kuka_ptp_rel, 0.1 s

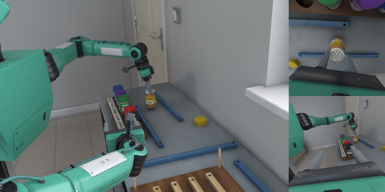R joints 88 41 -108 110 10 44 -115, 445 20 201, -37 93 -1, 93 37 0, 84. L joints 104 95 -106 114 81 -80 38, 451 563 111, 17 6 -98, -31 95 1, 45. Torso joints 536. Base. Camera 699 -781 639, -19 91 -38, 98 17 -9

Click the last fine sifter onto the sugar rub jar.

L: PTP_REL {A1 -0.37, A2 -0.02, A3 -0.26, A4 -0.05, A5 -0.23, A6 0.59, A7 0.06}
L: GRIP(35.4)
